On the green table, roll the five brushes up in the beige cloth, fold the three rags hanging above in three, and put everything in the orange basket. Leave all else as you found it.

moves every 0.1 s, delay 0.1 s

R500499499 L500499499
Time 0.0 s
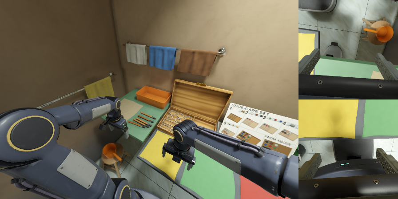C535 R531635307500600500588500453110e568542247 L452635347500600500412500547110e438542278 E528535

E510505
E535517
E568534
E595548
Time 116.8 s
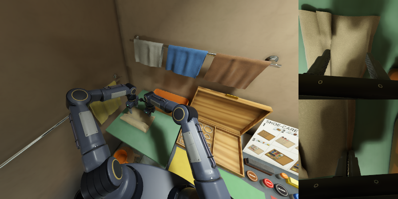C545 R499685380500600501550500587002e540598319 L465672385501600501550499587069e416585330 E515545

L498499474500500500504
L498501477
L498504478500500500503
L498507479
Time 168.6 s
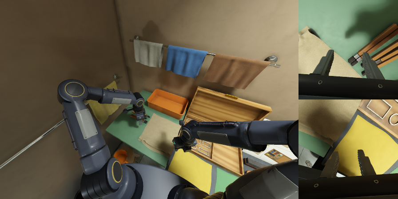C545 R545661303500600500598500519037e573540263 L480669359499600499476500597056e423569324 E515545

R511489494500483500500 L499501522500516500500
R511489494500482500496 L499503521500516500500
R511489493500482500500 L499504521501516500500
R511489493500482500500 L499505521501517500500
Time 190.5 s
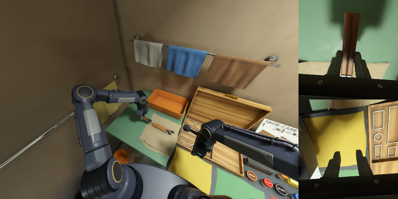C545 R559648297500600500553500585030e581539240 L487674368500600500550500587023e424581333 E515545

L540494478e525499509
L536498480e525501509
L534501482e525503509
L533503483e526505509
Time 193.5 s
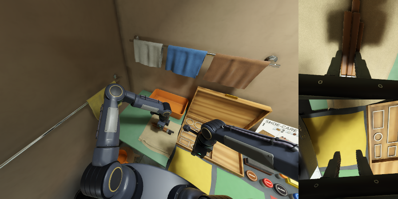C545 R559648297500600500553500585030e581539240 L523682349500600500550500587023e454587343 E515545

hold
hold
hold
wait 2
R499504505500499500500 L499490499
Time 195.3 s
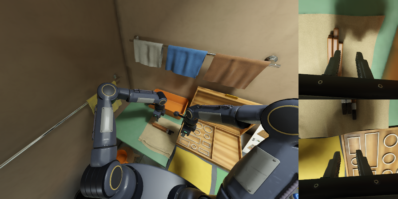C545 R556664331499600499550501587030e578550280 L516673365500600500550500587029e447585341 E515545

R498515526 L495502515500500500500
R499516524 L496504514
R499515523 L497505513
R499514521 L497507512
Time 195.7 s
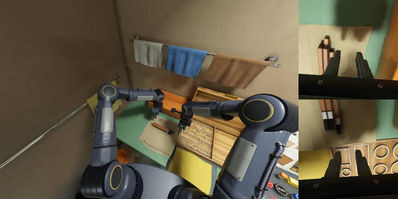C545 R555671343499600500550500587027e576557291 L513674372500600500550500587029e447587342 E515545

R499514520 L497509511500500500497
R499515519 L498511511e502514505
R500515516 L500512509e503514505
R501514514 L501512508e504514505
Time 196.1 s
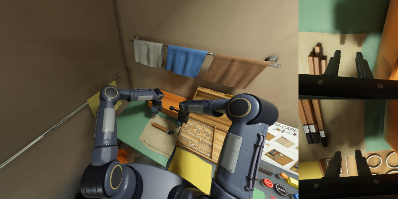C545 R555677352499600500550500587027e575564299 L512678378500600499550500587026e447592344 E515545

R501513511 L501512506e505511504
R500508506 L501508503
R500503502
hold
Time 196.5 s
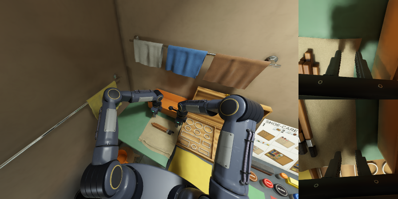C545 R555683356499600500550500587027e574569303 L513683380500600499550501587026e449596345 E515545

hold
hold
hold
R500501499502500499500 L500501500502500499500
R501502498503500498497 L500502500503500499497
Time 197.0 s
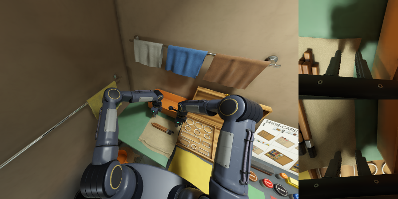C545 R555683357499600500550500587027e574570303 L513683381500600500550500587026e449596345 E515545

R501503498503500498500 L499503500503500498500
R502503499503500498500 L500503501503500498500
R501503499503500498500 L499504501503500498500
R501503499503500499500 L500503501503500499500
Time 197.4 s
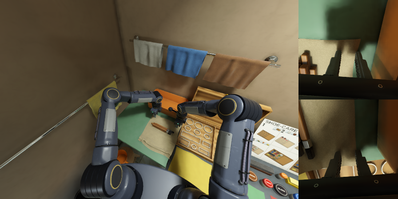C545 R556685357503600505550494586024e572568303 L513685381503600505550495586023e447595345 E515545

R501503499502500499500 L499503500502500499500
R501503499 L500503499
R500503499 L500503499
R500503498500500500497 L500502499
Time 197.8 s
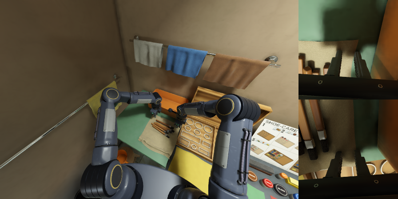C545 R556686357504600507550492586024e571568304 L513686382504600507550492586023e447596345 E515545

R499504497499500501500 L499502497499500501500
R498504496497500502500 L499503496498500502500
R498504495497500502500 L498503495497500502500
R498504494497500502500 L497503494496500502500
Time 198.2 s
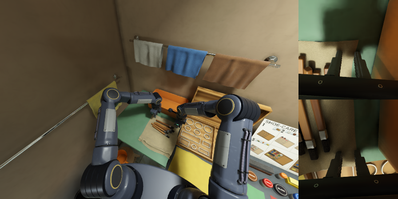C545 R556686356502600505550494586021e572569304 L513686382503600506550494586023e447596345 E515545

R497504493497500502500 L497503494496500502500
R497504494497500501493 L497503495497500502493
R498504495498500501500 L498502496
R500503498499500500497
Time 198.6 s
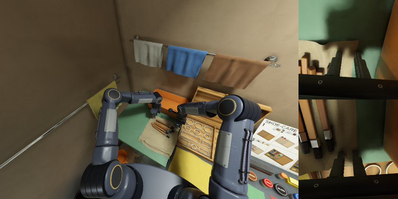C545 R555686355500600501550499587014e574570304 L512686380500600501550499587023e448597345 E515545

L499502498500500500504
R500503498
L500502499499500500495
hold
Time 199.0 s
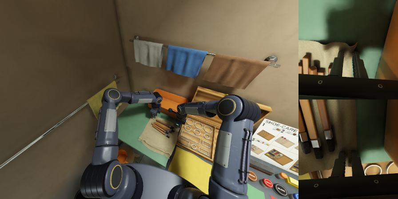C545 R555686355500600501550499587011e574570304 L512686380500600501550499587016e448597345 E515545

L499502498500500500493
R500503498500500501503
hold
hold
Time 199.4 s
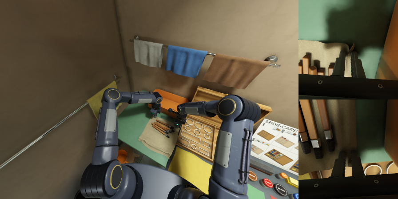C545 R555686355500600501550499587011e574570304 L512686380500600500550499587010e448597345 E515545

R500503498499500500496 L499502499500500500496
hold
R500503498500500500495 L500502499500500501497
hold
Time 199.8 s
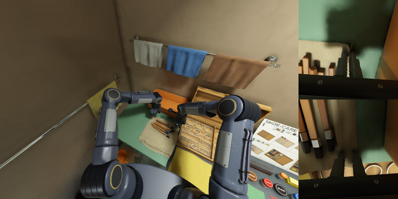C545 R555686355499600500550500587013e574570304 L512686380501600500550499587004e448597345 E515545

R500503498500500500497
R500503498499500500497
hold
R500503498500500500497 L499502499500500500504
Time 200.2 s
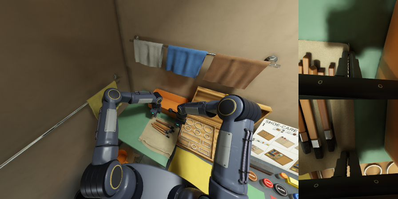C545 R555686355500600501550500587001e574570304 L512686380500600500550500587001e448597345 E515545

hold
hold
R500503498499500500504
hold
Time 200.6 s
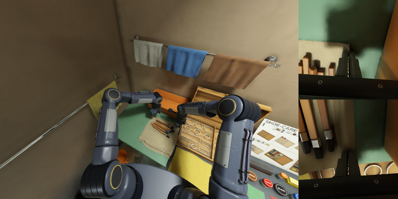C545 R555686355500600501550499587001e574570304 L512686380500600501550500587001e448596345 E515545

hold
hold
hold
R500501498500500500511
R500498498500500500512
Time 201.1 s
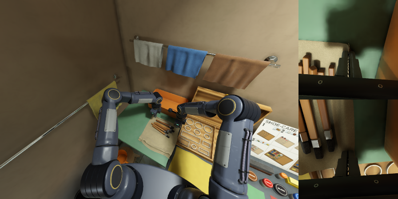C545 R555686355500600501550500587001e574570305 L512686380500600501550500587002e448596345 E515545

R501492499
R500485499500500500506
R498483498
R497484498500500500505
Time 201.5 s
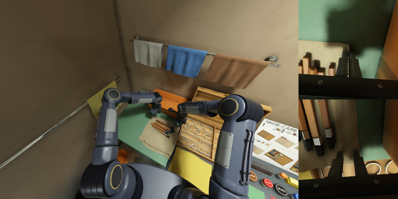C545 R555683354500600501550499587019e574568303 L512686379500600500550500587002e448596345 E515545

R495487497
R492491496500500500514
R486494495
R479496494500500500514
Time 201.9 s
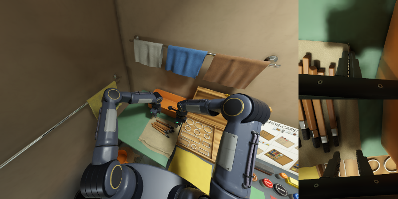C545 R553678353500600501550499587038e573565300 L512686380500600501550500587002e448596345 E515545

R471498493
R466499492500500500513
R465499491
R467500491500500501505
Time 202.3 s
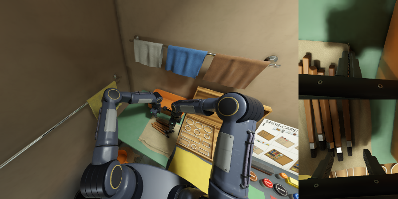C545 R541677351500600501550499587065e567563301 L512686380500600500550500587002e448596345 E515545

R474502493500501501500
R478503494500503500504
R483506495500504500500
R486507496500503500500
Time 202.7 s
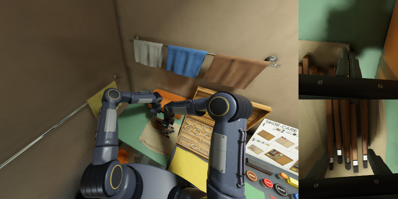C545 R530678348500600501551500586074e560563302 L512686380500600500550500587002e448596345 E515545

R492505497500502500500
hold
hold
hold
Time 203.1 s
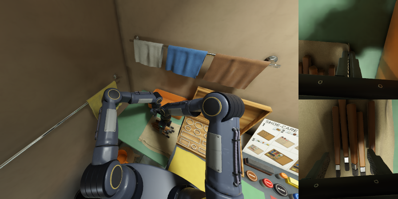C545 R526680347500600501554500584074e556564303 L512686380500600500550500587002e448596345 E515545

R504501499500500500493
R507503499
R509504499500501500500
R509504499
R509503499500501500493
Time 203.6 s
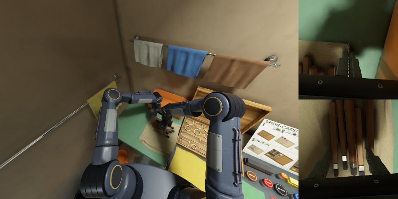C545 R528681347500600500555500584067e558564303 L512686380500600500550500587002e448596345 E515545

R507503499
R505501499500501500493
R502501499
R500502499500500500496
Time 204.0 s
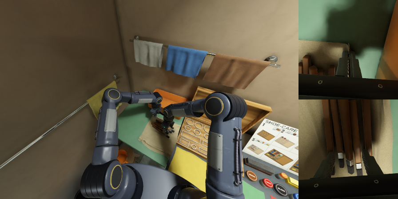C545 R531683347500600500556500583053e559565303 L512686380500600500550500587002e448596345 E515545

R500504499
R500505499
R500505500
R499506499
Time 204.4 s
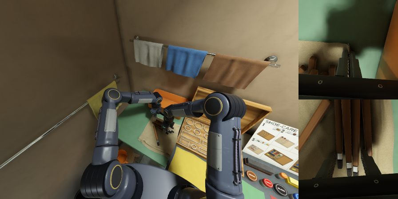C545 R531684347500600500556500583049e559566304 L512686380500600500550500587002e448596345 E515545

R500504499
R501502499
hold
hold
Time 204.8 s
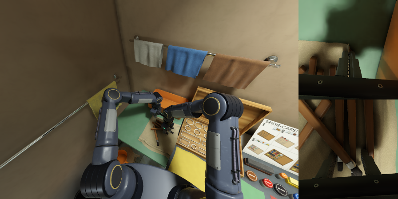C545 R531686347500600500556500583049e559567305 L512686380500600500550500587002e448596345 E515545

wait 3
R500499499500500500497
R500500499500500500496
hold
hold
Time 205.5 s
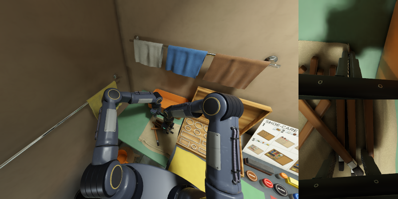C545 R531686347500600500556500583049e559567305 L512686380500600500550500587002e448596345 E515545

hold
R500499499500500500497
hold
R500499499501500500497
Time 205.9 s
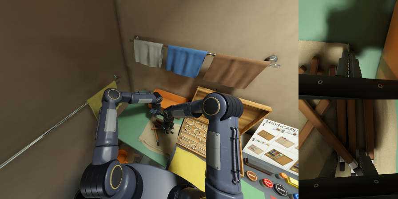C545 R531686347500600500556500583042e559567305 L512686380500600500550500587002e448596345 E515545

hold
R500499500500500500497
hold
R500500499500500500497
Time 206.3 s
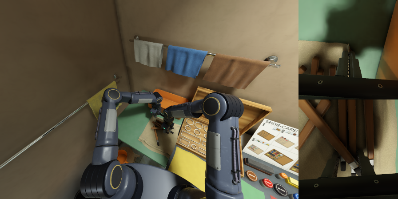C545 R531686347500600501556500583036e559567305 L512686380500600500550500587002e448596345 E515545

hold
R500500499500500500497
hold
R500499499500500500497
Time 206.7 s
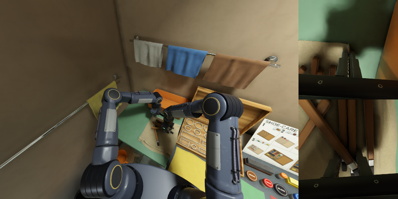C545 R531686347500600500556500583030e559567305 L512686380500600500550500587002e448596345 E515545

R500499499
R500499499500500500497
hold
R500500499500500500497
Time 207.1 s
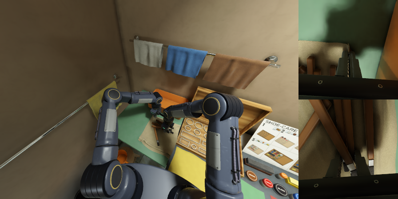C545 R531686347500600500556500583024e559567305 L512686380500600500550500587002e448596345 E515545

hold
hold
R500500499500500500496
hold
hold
hold
R500500499500500500509
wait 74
R500500500500500500510
R500500500500500500509
hold
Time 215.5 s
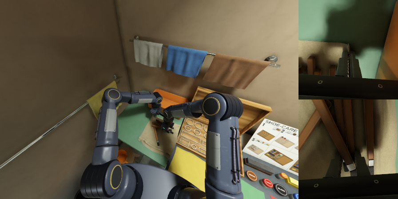C545 R531686347500600500556500583024e559567305 L512686380500600500550500587002e448596345 E515545

hold
hold
R500499499
R500498499
R500494499
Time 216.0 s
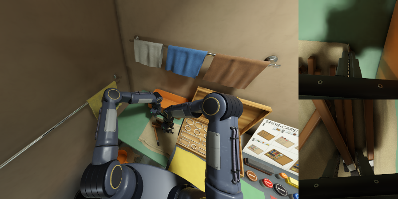C545 R531686347500600500556500583033e559567305 L512686380500600500550500587002e448596345 E515545

R499490499500499500505
R499489499
R498490500500498500516
R496494503
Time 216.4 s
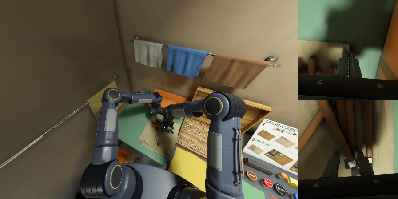C545 R531683347500600500555500583033e559565303 L512686380500600500550500587002e448596345 E515545

R493497507501498500528
R492500508
R492500507500498500512
R493499507
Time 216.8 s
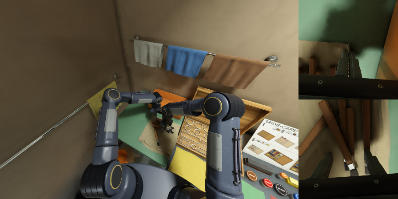C545 R528681350500600501553499585061e558566304 L512686380500600500550500587002e448596345 E515545

R493499508500498500512
R492499507
R493500506500498500500
R495500505
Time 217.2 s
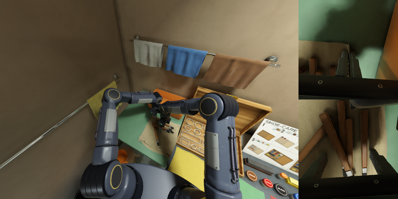C545 R525681353500600500551500586084e556568306 L512686380500600500550500587002e448596345 E515545

R497501503
R498502502
R498502502
hold
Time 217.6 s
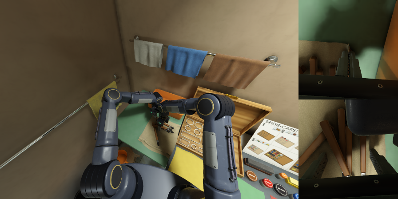C545 R523682355500600500550500587084e555570307 L512686380500600500550500587002e448596345 E515545

hold
hold
R502501499500500500497
R503503500
R503505500
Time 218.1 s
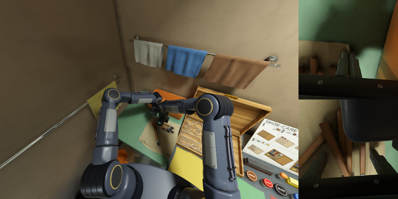C545 R524683355500600500550500587084e555570307 L512686380500600500550500587002e448596345 E515545

R501505499
R500505499
R500505499
hold
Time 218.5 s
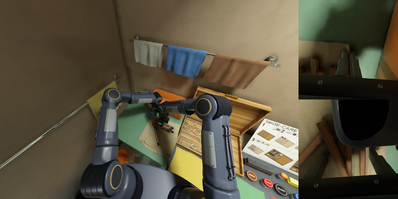C545 R524685355500600500550500587081e555571308 L512686380500600500550500587002e448596345 E515545

hold
R500499499501500501497
R500499499501500501496
R500500499500500500497
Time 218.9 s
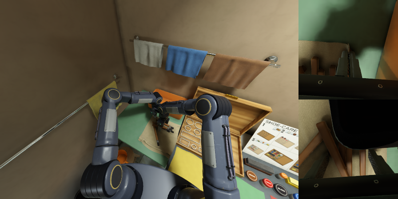C545 R524686355499600501550500587077e555572309 L512686379500600500550500587002e448596345 E515545

hold
hold
hold
R500499499500500500497
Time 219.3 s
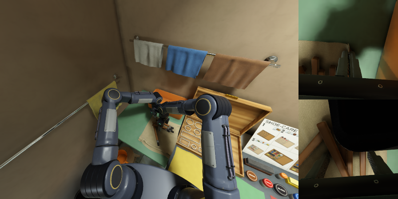C545 R524686355500600500550500587075e555572309 L512686379500600500550500587002e448596345 E515545

hold
R500499499500500500497
hold
R500499499500500500497
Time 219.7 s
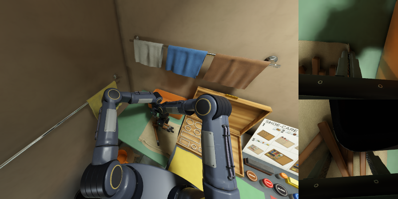C545 R524686355500600500550500587069e555572309 L512686380500600500550500587002e448596345 E515545

hold
R500500499500500500497
hold
R501499499500500500497
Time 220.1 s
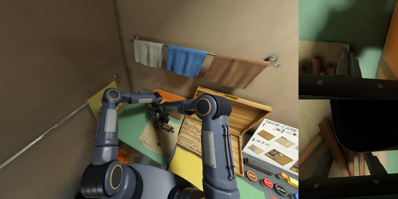C545 R524686355500600500550500587063e555572309 L512686380500600500550500587002e448596345 E515545

hold
R500499499
hold
R500500500501500500497
hold
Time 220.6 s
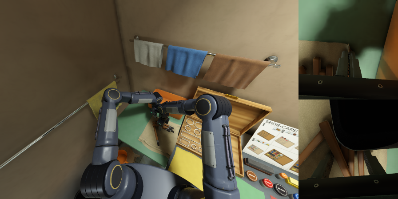C545 R524686355500600500550500587060e555572309 L512686380500600500550500587002e448596345 E515545

R500499499500500500497
hold
R500500499500500500497
hold
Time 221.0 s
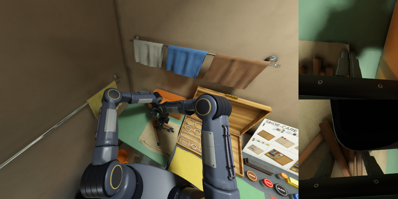C545 R524686355500600500550500587054e555572309 L512686380500600500550500587002e448596345 E515545

R500500499500500500497
R500499499
R500499499500500500497
hold
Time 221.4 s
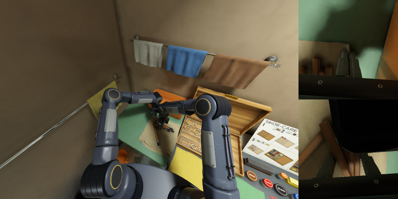C545 R524686355500600500550500587048e555572309 L512686379500600500550500587002e448596345 E515545

R500499499500500500497
hold
R500499499500500500497
hold
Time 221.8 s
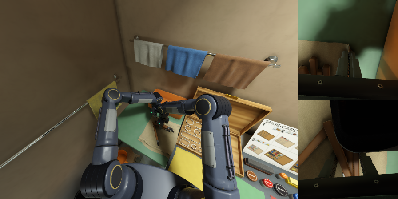C545 R524686355500600500550500587042e555572309 L512686379500600500550500587002e448596345 E515545

hold
hold
R501500499500500500497
R501500499500500500496
hold
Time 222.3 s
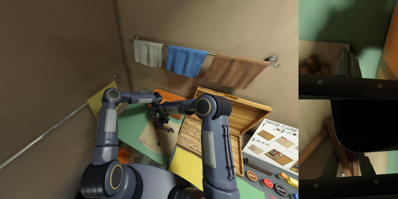C545 R524686355500600500550500587037e555572309 L512686380500600500550500587002e448596345 E515545

R500500499500500500497
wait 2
R499500497
R498500495
R497499494
R497499494
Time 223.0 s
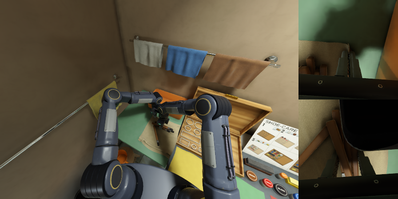C545 R523686355500600500550500587036e555571308 L512686380500600500550500587002e448596345 E515545

R497499494
R498499495
R498499495
R497499495
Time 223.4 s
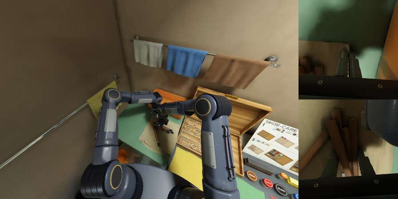C545 R522686352500600500550500587036e554570308 L512686380500600500550500587002e448596345 E515545

R498500496
R499500498500500500508
hold
hold
